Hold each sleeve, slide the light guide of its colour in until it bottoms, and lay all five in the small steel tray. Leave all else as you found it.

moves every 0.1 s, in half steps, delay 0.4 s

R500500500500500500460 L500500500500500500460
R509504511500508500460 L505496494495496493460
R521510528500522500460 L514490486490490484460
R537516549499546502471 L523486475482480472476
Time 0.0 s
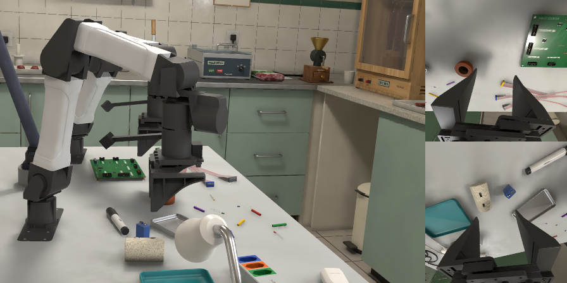C513 R476595519500600500489500599075 L458595621504598480477520595075

R554522569499570502500 L529484469473472461500
R564524580497590500500 L530482465465466455500
R564526582497602500500 L531484466459464455500
R562526581497608500500 L530488468454462456500
R559524579497608500500 L529494469450462460500
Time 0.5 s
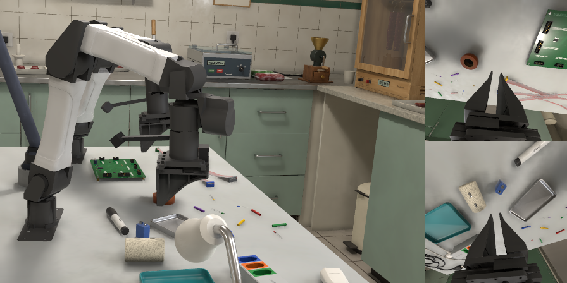C513 R482598527499600500515500599015 L462593617517598490479514597015

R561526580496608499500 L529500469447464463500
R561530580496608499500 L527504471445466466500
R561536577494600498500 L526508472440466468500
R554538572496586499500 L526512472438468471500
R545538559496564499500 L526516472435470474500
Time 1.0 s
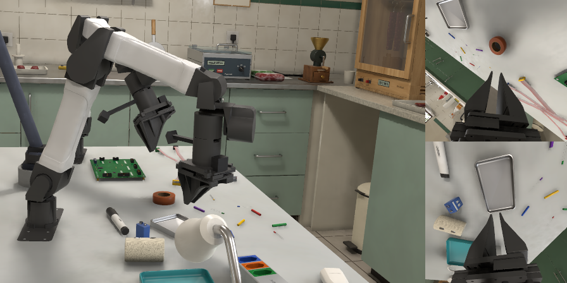C513 R495603544499600499580502560015 L468591610551580469465552578015

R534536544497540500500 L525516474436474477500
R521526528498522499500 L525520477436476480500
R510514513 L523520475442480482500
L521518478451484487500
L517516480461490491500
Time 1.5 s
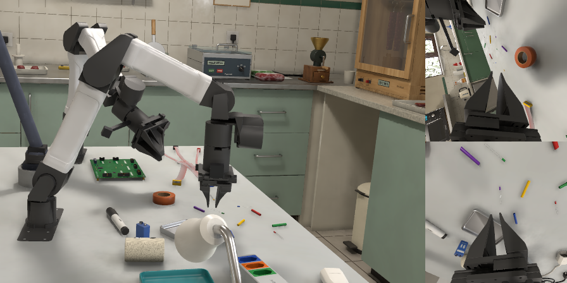C513 R508612561498600496600502494015 L475594602578541454468591527015

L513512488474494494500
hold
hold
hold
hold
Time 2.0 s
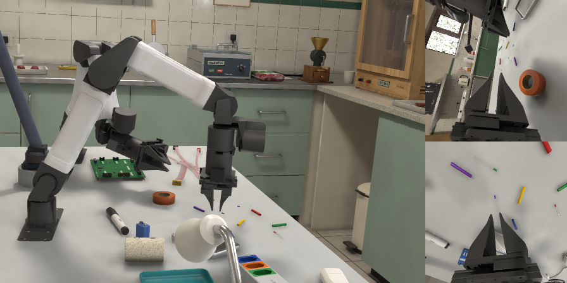C513 R509613563498600497599501490015 L479598598586517452476597490015

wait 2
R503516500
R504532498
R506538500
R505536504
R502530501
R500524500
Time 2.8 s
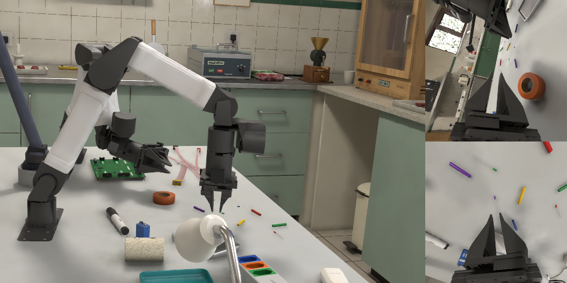C513 R509616563498600497599502490015 L480598598587514452477597487015

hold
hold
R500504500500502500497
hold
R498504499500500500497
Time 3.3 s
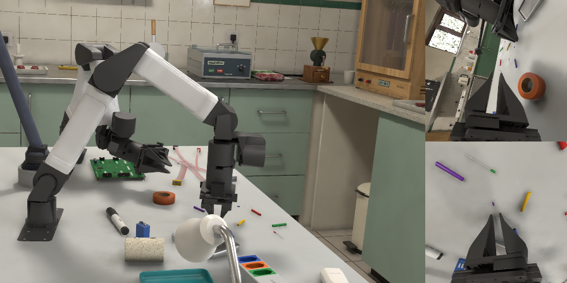C513 R510622563498600497599502490015 L480598598587514452477597487015

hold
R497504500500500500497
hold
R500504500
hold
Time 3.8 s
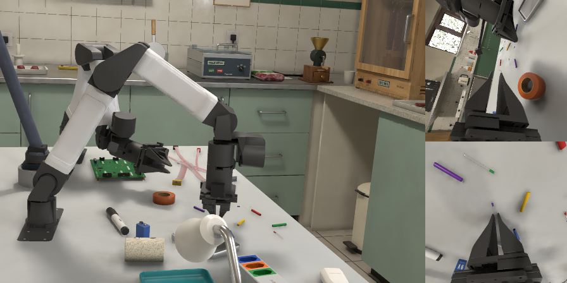C513 R510622563499600497599501489007 L480598598587514452477597487015

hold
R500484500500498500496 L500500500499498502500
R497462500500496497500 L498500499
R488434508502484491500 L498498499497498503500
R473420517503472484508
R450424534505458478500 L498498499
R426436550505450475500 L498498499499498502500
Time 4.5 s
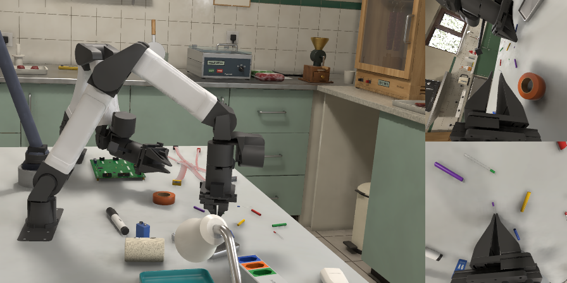C513 R510620563499600497600501490002 L480598597587515453477596487015

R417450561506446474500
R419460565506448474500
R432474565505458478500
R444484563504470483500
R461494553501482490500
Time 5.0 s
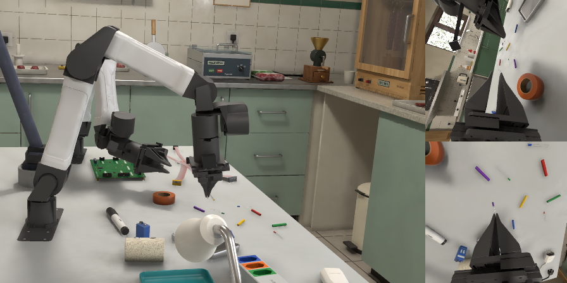C513 R502605569512599501598487514002 L479598597587515453476596486015

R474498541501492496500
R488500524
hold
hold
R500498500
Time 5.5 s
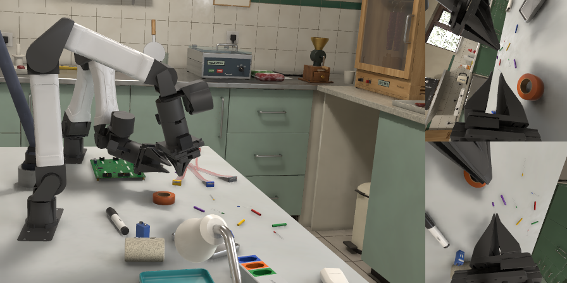C513 R486599585527596511586471542002 L479598597587515454475596486015

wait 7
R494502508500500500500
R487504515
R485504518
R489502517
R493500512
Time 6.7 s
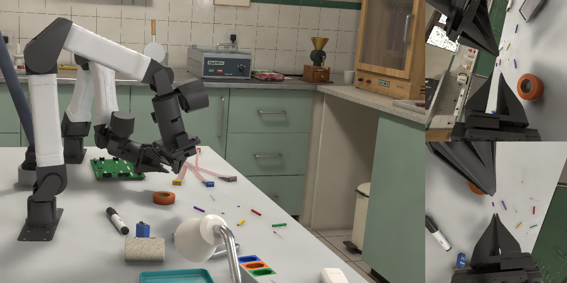C513 R485599587527596511586471543002 L479598597587515454475596485015

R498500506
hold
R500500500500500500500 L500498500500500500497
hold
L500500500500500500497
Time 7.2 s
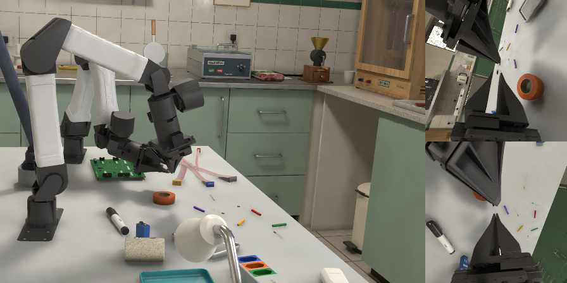C513 R482600590526596511586471543002 L479598597587515454475596485015

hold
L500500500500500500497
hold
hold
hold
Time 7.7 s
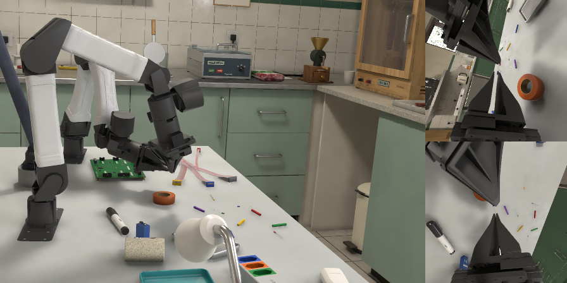C513 R482600590526596512586471543002 L479598597587515454476596485009

R500500500500500500513
hold
hold
hold
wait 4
R511500481
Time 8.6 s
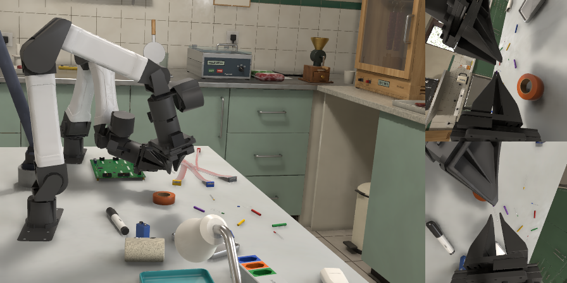C513 R482600591527596512586471543015 L479598597587515454475596486002

R527504462497498503500
R548526462488486514500
R563548472477476528500
R564562486474470533500
R557562498477472533500
R543556505485478527500
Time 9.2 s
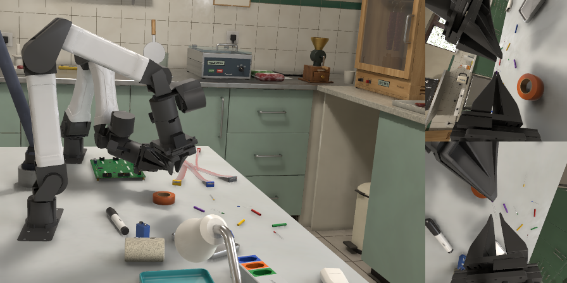C513 R485600587526596511586472543015 L479598597587515454475596486002

R533544504491488516500
R519526503
R510512501
hold
hold
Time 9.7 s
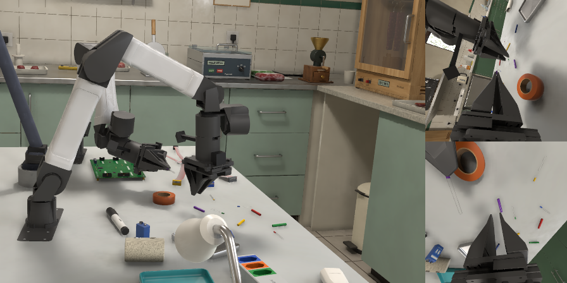C513 R498612585503600498578499562015 L479598597587515454475596486002

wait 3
R499512502499498502500
R499524502
R497530503500498500500
R499528502
R499524502
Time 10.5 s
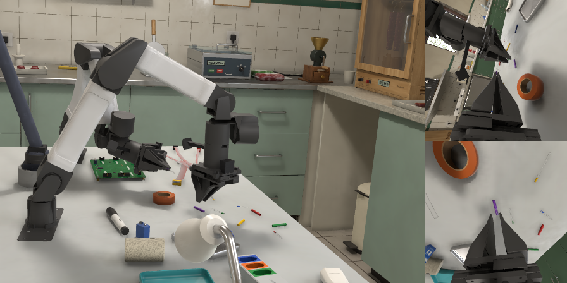C513 R501615585500600497577502563015 L479598597587515454475596486002

R499518502
hold
hold
R500506500500498500497
hold
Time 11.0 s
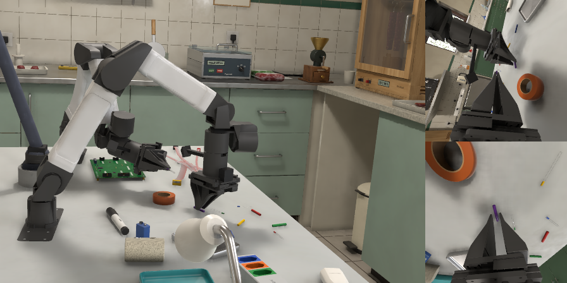C513 R500621586500600497577502564015 L479598597587515454475596486002

R502506501498500499497
hold
R503506503500500500497
hold
hold
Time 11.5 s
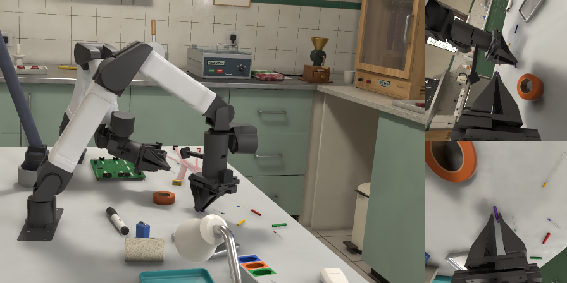C513 R500622585500600497576503565012 L479598597587515454475596486002

hold
hold
R502506501501500498508
hold
hold
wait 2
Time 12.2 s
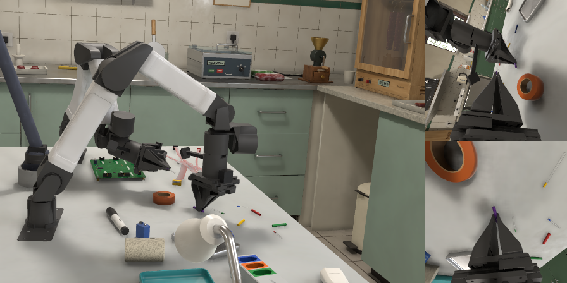C513 R500622585500600496576503565005 L479598597587515454475596486002

R502486501
R500464500501504496500
R496436492506512487500
R488420480512522476500
R477422459517528470500
R466434448520530470500
R456452468519526474500
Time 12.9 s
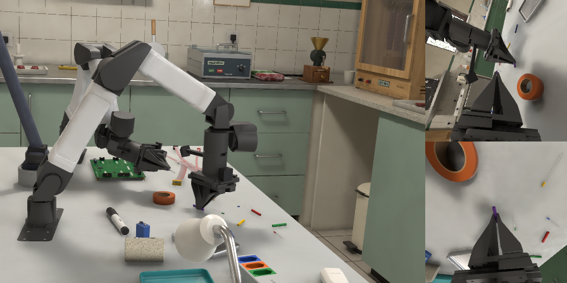C513 R500618585501600497577501563005 L479598597587515454475596486002

R452468498515520479500
R462484520
R474494525504504495500
R486498520501502498500
hold
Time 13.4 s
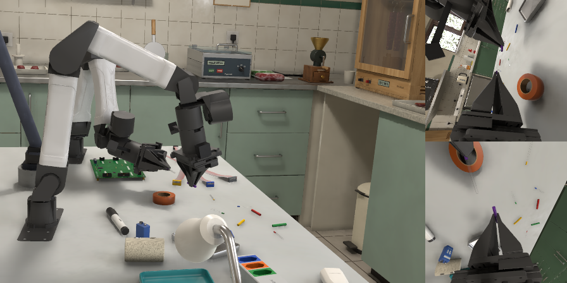C513 R494603578522597507586477546005 L479598597587515454475596486002

hold
hold
hold
hold
hold
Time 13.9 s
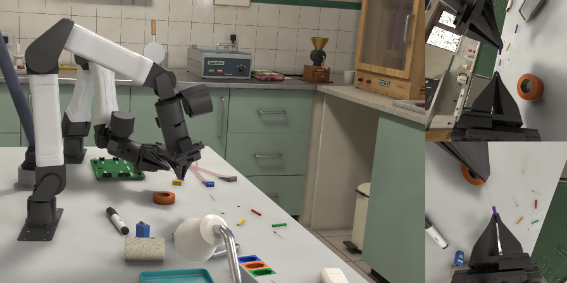C513 R488601582528596509587471541005 L479598597587515454475596486002

R500498500
R499496502500500497500
R497496500
R497496500501500498500
R500496500501500498500
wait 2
R500500500
hold
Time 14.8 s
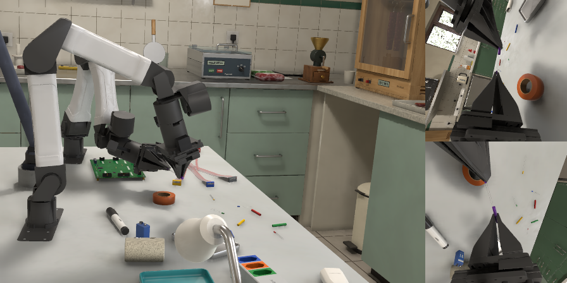C513 R488600582529595510586470541005 L479598597587515454475596486002

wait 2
R499498504
R496498507501498498500
R495498506
R496498507500498500500
R496498507500496500500
R496500507
R496500507
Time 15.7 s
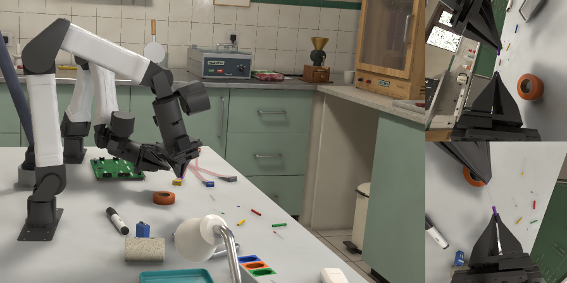C513 R487600582529595510586469541005 L479598597587515454475596486002

R496500507500498500500
hold
R499500502
hold
hold
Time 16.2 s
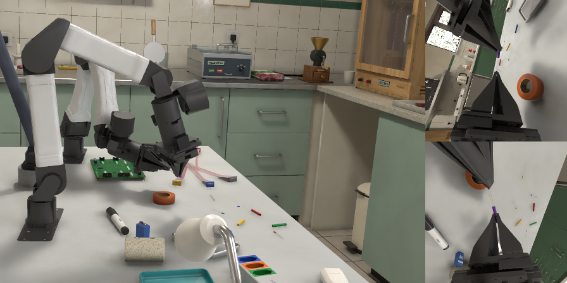C513 R486600584529595511585469543005 L479598597587515454475596486002

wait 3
L501498496
L504500493
R499500502 L507500488
L509500484
R497500503 L510498482
R495500506502498501500 L511498481
R495500509504498501500 L511498481
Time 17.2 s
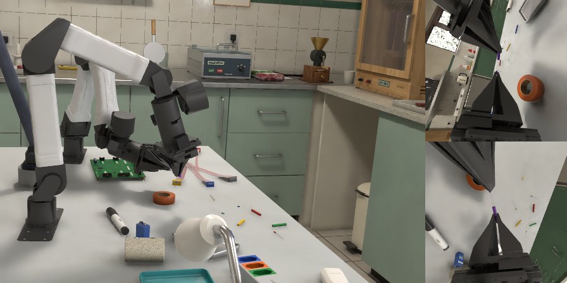C513 R486600584529595511585469544005 L480598596587515453476596486002

R493498512506498502500 L510498482
R488498514506496505500 L507498485497500500497
R487498515 L506498487
L505498488
R487498515 L502498491500502500508
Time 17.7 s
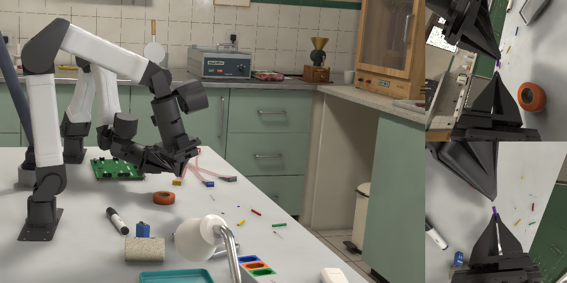C513 R486600584530595510584468543005 L482598592587516454475596486002

R487498512
R488498511509496505500
R491500508
R492500506506498505500
hold
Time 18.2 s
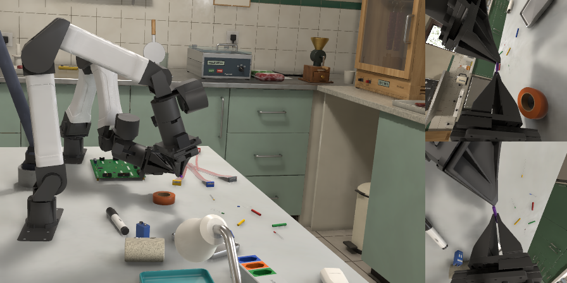C513 R487600584531595509584469544005 L484598590587515454475596485002

hold
L498498496500502500513
hold
R493500505 L498500496
hold
hold
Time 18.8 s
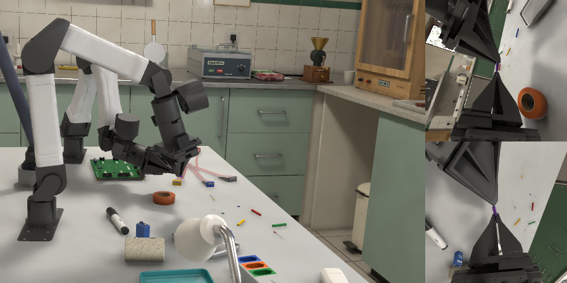C513 R487600584530595510584468543005 L484598590587515454475596485003

hold
R505502481499498502500 L496500502
R516504459496492502500 L491500508
R530508431487470503500 L488502514
R539510410478446505500 L487500518
R541512396471424507500 L487500518
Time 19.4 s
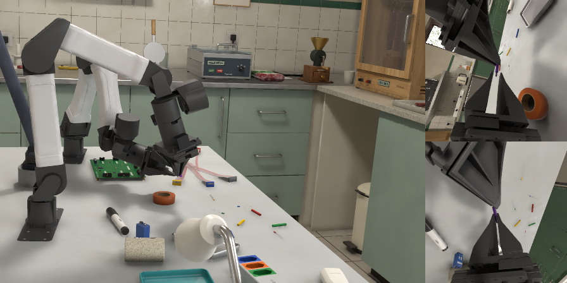C513 R486600585530595512584468543005 L484598590587515454475596485015

R540516390465410510500 L487498518
R539518394466402513500 L489498517
R541518399469398515500 L491498516
R541516399475394518500 L491498514
R541514399479394519500 L494498510
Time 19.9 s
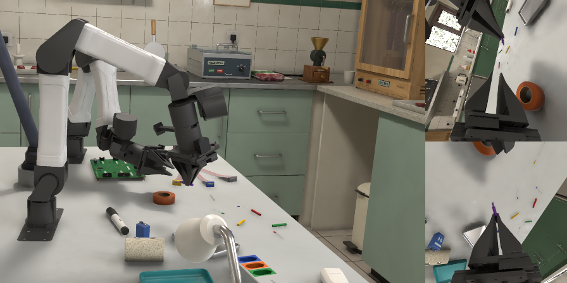C513 R494601568525597507568477570005 L481598594587516454475596485015

R538516402485400521500
R539520404488410521500
R531530419493424518500 L499498502
R524542437497440513500
R515550460499460510500
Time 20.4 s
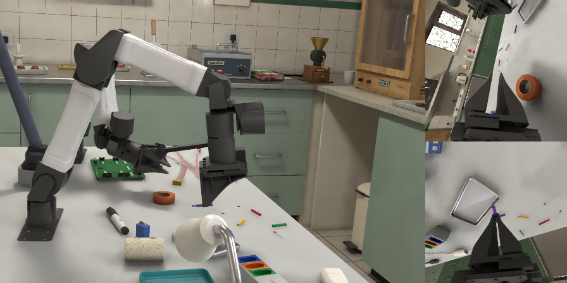C513 R504605542509600498485503599005 L479598597587516453475596485015

R507552480499476507500
R502544491
R500534497
R500520500
hold
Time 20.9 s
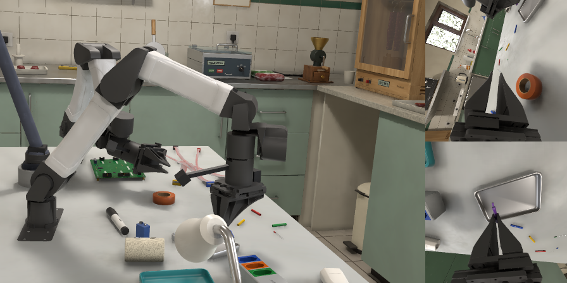C513 R510614527499600496438503579005 L479598598587516454475596485015

hold
hold
R501502498500498500510
R501502498500498500509
hold
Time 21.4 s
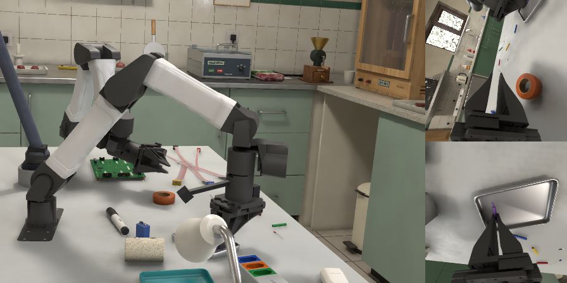C513 R510620526498600496436502577005 L479598598587516454475596485015

hold
hold
hold
R500480500
R503458505498502499500
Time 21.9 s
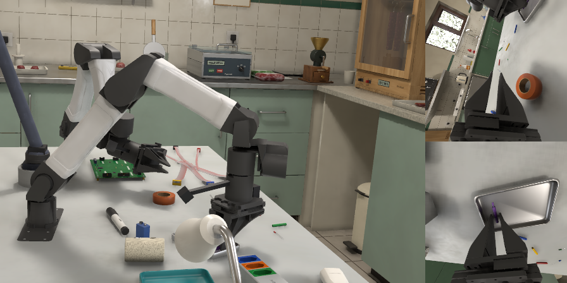C513 R510620526498600496436502577014 L479598598587516454475596485015

R510444529498510496500
R516444555496518492500
R524462583495526491500
R530482601496532489500
R532496611497538485500
R531502612499540483500
R533504614501542483500
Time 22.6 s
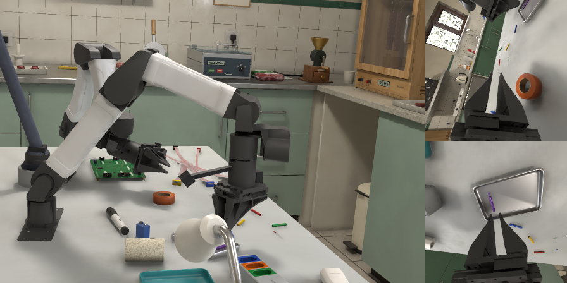C513 R512611531500600495440504580014 L479598598587516454475596485015

R534506612503542481500
R537506612505542481500
R538504610507540482500
R538504610509538484500
R535504608509536484500
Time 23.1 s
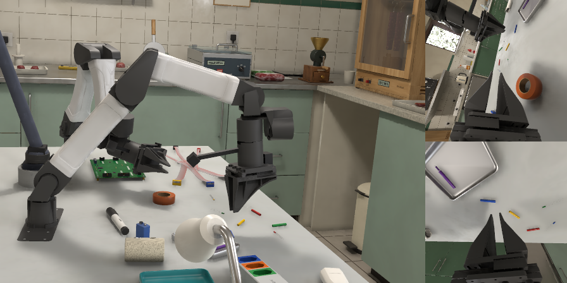C513 R520609559511599492470511595014 L479598598587516454475596485015

R528510600509530486500
R523518585509524489500
R517526564505516494500
R511526543503510497500
R506518524501504498500
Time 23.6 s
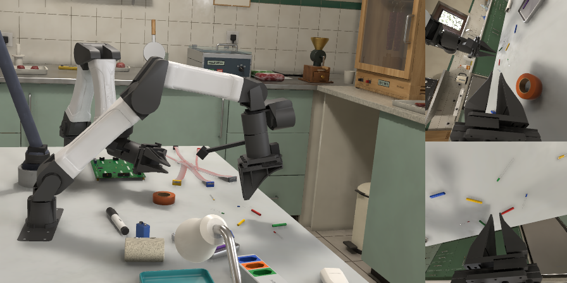C513 R528610582522597492500508600014 L479598598587516454475596485015

hold
R503504503
hold
hold
hold
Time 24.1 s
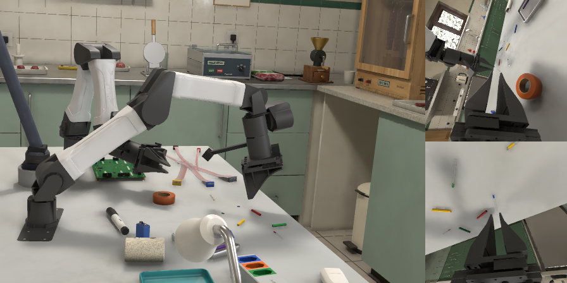C513 R532615596526596494512503599014 L479598598587516454475596485015

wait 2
R502510501
R500520500
R500526497501502498500
R500524500
R502522501
R503518500
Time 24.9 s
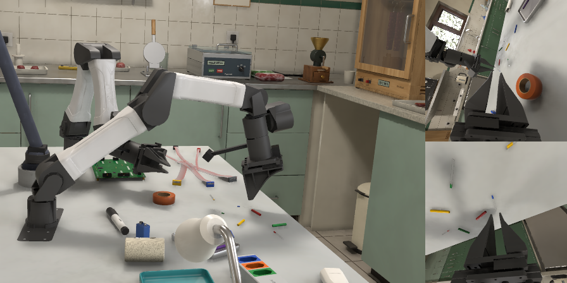C513 R532616596526596494512503599014 L479598598587516454475596485015

R502510501501500498500
R502508501501500498497
hold
hold
R502508501500500500497
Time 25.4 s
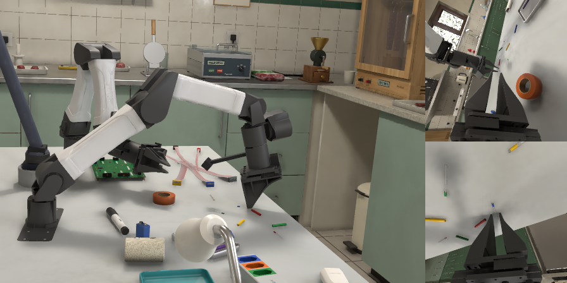C513 R532621596526596494513503599014 L479598598587516454475596485015

hold
R503508500500500500497
hold
R502508501
hold
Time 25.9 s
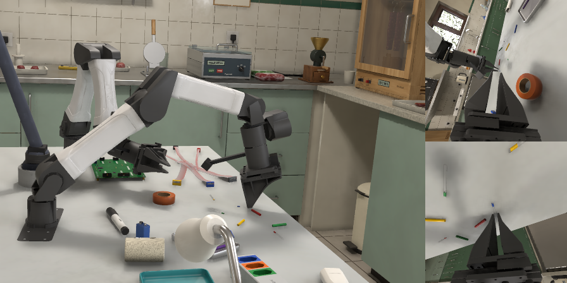C513 R531621596527596494513502599008 L479598598587516454475596485015

hold
R502488501500502500500
R499466502503504500500
R488440495504516498500
R473430488507528495500
R460438482506534492500
R451458477506534492500
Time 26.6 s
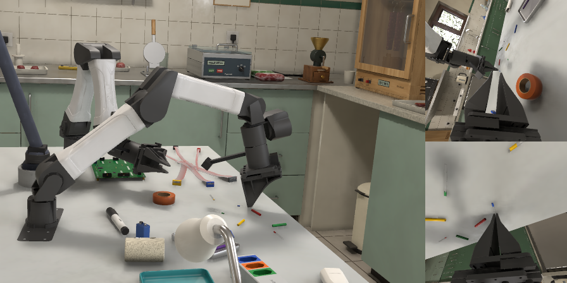C513 R532618596527596495514502599002 L479598598587516454475596485015

R442474472509536492500
R438480468511540491500
R432484466511544491500
R427484462513548490500
R417484459515552489500
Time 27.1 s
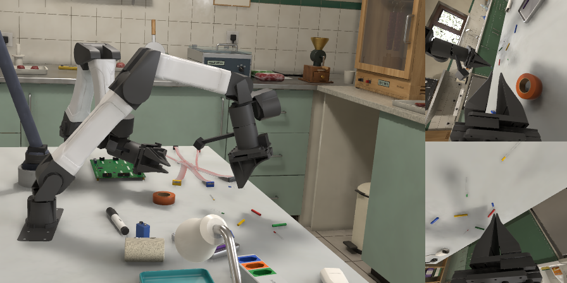C513 R524607593530595493535496594002 L479598598587516454475596485015

R408482457516554487500
R403482463517554486500
R405482473519550487500
R417486496515542489500
R434490520511530493500
